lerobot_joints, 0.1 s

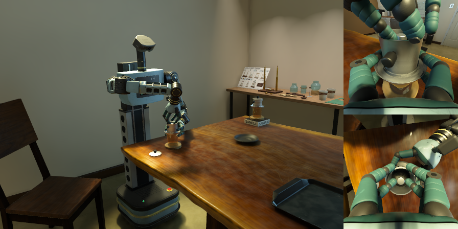R joints 98 22 -102 77 -61 93 155, 451 -67 161, -38 7 -92, 19 98 0, 21, tips 19 -19 131, 19 18 131, -19 17 130, -19 -17 131. L joints 3 16 -35 106 -108 25 -147, 467 -72 95, 51 -85 -10, -86 -52 0, 56, tips 19 36 131, 19 -36 131, -19 -40 131, -19 40 131. Torso joints 639. Base. Camera 1710 -1025 609, -77 59 -25, 62 79 -5
{"right_j1.pos": 97.7, "right_j2.pos": 21.8, "right_j3.pos": -101.5, "right_j4.pos": 77.3, "right_j5.pos": -60.7, "right_j6.pos": 92.9, "right_j7.pos": 154.8, "right_grip.pos": 18, "right_thumb_x.pos": 18.6, "right_thumb_y.pos": -18.5, "right_thumb_z.pos": 131.3, "right_index_x.pos": 18.6, "right_index_y.pos": 18.3, "right_index_z.pos": 131.3, "right_middle_x.pos": -18.6, "right_middle_y.pos": 17.3, "right_middle_z.pos": 130.2, "right_ring_x.pos": -18.6, "right_ring_y.pos": -17.1, "right_ring_z.pos": 130.5, "left_j1.pos": 2.6, "left_j2.pos": 16.0, "left_j3.pos": -34.9, "left_j4.pos": 105.8, "left_j5.pos": -108.1, "left_j6.pos": 25.5, "left_j7.pos": -146.8, "left_grip.pos": 50, "left_thumb_x.pos": 18.7, "left_thumb_y.pos": 36.0, "left_thumb_z.pos": 131.1, "left_index_x.pos": 18.6, "left_index_y.pos": -36.5, "left_index_z.pos": 130.9, "left_middle_x.pos": -18.6, "left_middle_y.pos": -40.3, "left_middle_z.pos": 130.9, "left_ring_x.pos": -18.6, "left_ring_y.pos": 40.2, "left_ring_z.pos": 131.2, "t1.pos": 639.1, "forward.pos": 0.0, "left.pos": 0.0, "turn_left.pos": 0.0}

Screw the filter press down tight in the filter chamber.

{"right_j1.pos": 98.4, "right_j2.pos": 20.5, "right_j3.pos": -101.0, "right_j4.pos": 76.2, "right_j5.pos": -61.0, "right_j6.pos": 95.8, "right_j7.pos": 149.7, "right_grip.pos": 19, "right_thumb_x.pos": 18.6, "right_thumb_y.pos": -18.1, "right_thumb_z.pos": 131.4, "right_index_x.pos": 18.6, "right_index_y.pos": 18.7, "right_index_z.pos": 131.5, "right_middle_x.pos": -18.6, "right_middle_y.pos": 22.3, "right_middle_z.pos": 132.2, "right_ring_x.pos": -18.6, "right_ring_y.pos": -22.1, "right_ring_z.pos": 132.2, "left_j1.pos": 2.5, "left_j2.pos": 16.1, "left_j3.pos": -34.9, "left_j4.pos": 105.9, "left_j5.pos": -108.0, "left_j6.pos": 25.4, "left_j7.pos": -146.9, "left_grip.pos": 37, "left_thumb_x.pos": 18.7, "left_thumb_y.pos": 27.0, "left_thumb_z.pos": 130.1, "left_index_x.pos": 19.6, "left_index_y.pos": -17.9, "left_index_z.pos": 127.9, "left_middle_x.pos": -17.6, "left_middle_y.pos": -17.8, "left_middle_z.pos": 127.9, "left_ring_x.pos": -17.6, "left_ring_y.pos": 17.6, "left_ring_z.pos": 127.7, "t1.pos": 639.1, "forward.pos": 0.1, "left.pos": 0.0, "turn_left.pos": 0.0}
